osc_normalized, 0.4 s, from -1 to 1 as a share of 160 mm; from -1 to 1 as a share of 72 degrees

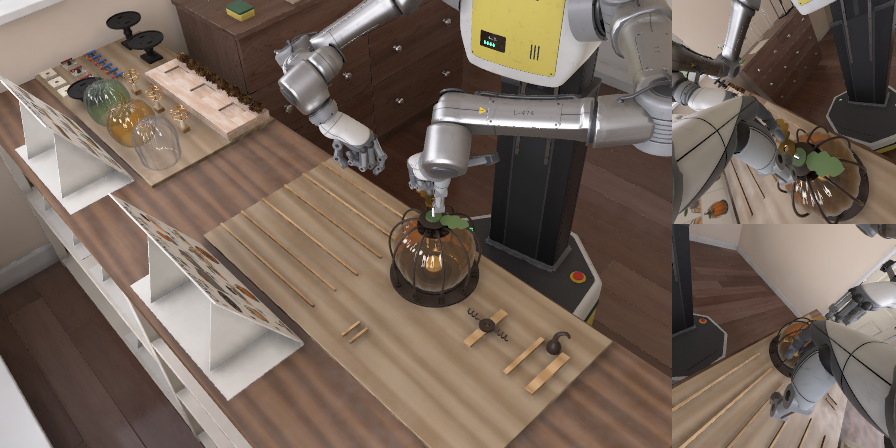R 523 -142 976, -3 -1 -100, -21 98 0, 39, tips 13 13 129, 16 89 130, 7 47 80, -11 44 71. L 558 71 1009, -1 0 -100, 59 81 0, 13, tips 16 -31 123, 18 -70 124, 7 -49 69, -11 -47 60. Base. Camera 1386 620 1903, -51 -51 -69, -63 77 -10

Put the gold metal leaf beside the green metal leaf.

[0.000, 0.000, 0.000, 0.000, 0.000, 0.000, 0.24, 0.000, 0.000, 0.000, 0.000, 0.000, 0.000, 0.000, 0.000, 0.000, 0.000, 0.000, 0.000, 0.001, 0.004, -0.025, -0.007, 0.001, -0.007, 1.00, 0.000, 0.000, 0.000, 0.000, 0.000, 0.000, 0.000, 0.000, 0.000, 0.000, 0.000, 0.000, 0.000, 0.000, 0.000]
